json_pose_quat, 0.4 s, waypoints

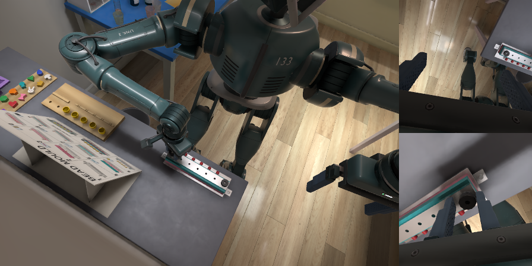R 337 -145 73, 0 0 -100, -47 -88 0, 32. L 416 242 359, 0 1 -100, 0 -100 -1, 110. Base. Camera 635 -37 773, -50 -6 -86, -34 93 13
{"right": {"position": [0.337, -0.145, 0.073], "rotation": [0.001, -0.970, 0.245, 0.000], "gripper": 0.032}, "left": {"position": [0.416, 0.242, 0.359], "rotation": [0.003, -1.000, 0.000, 0.000], "gripper": 0.110}, "base": [0.000, 0.000, 0.000]}

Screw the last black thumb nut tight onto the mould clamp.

{"right": {"rotation": [0.000, -0.983, -0.184, -0.002]}}
